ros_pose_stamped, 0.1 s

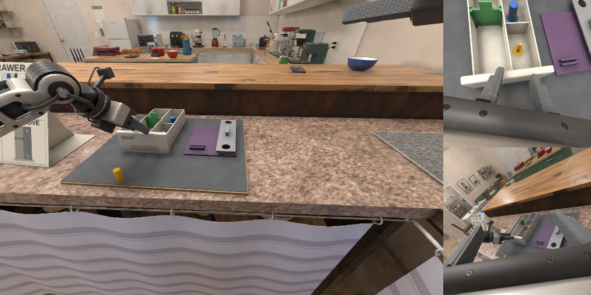R 428 -59 383, 64 76 -12, 68 -64 -36, 110. L 504 353 106, 64 -14 -75, -21 -98 0, 42. Camera 126 19 343, 80 18 -57, 22 -98 0
right_pose: {position: {x: 0.4280, y: -0.0587, z: 0.3827}, orientation: {x: -0.725, y: -0.185, z: -0.540, w: 0.385}}
right_gripper: {position: 0.1100}
left_pose: {position: {x: 0.5039, y: 0.3534, z: 0.1063}, orientation: {x: 0.931, y: -0.100, z: 0.349, w: 0.035}}
left_gripper: {position: 0.0417}

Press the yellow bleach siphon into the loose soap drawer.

right_pose: {position: {x: 0.4277, y: -0.0586, z: 0.3828}, orientation: {x: -0.726, y: -0.185, z: -0.540, w: 0.384}}
left_pose: {position: {x: 0.4537, y: 0.3553, z: 0.1054}, orientation: {x: 0.926, y: -0.146, z: 0.345, w: 0.055}}
left_gripper: {position: 0.0437}
